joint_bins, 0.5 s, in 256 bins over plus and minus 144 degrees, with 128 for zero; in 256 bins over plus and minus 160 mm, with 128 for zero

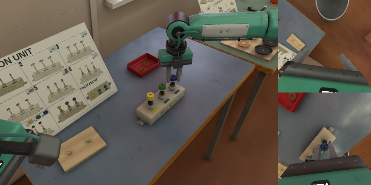R joints 64 104 -65 111 -84 88 77, 372 -610 100, -1 1 -100, -93 -36 0, 26. L joints 115 12 -88 85 -66 99 -104, 537 -40 306, 0 0 -100, 0 100 0, 110. Torso joints 572. Base. Camera 326 34 636, 20 -70 -69, -97 -24 -3

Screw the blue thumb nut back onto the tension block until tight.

128 128 129 128 128 129 128 104 128 128 128 128 128 128 128 255 128 128 128 128
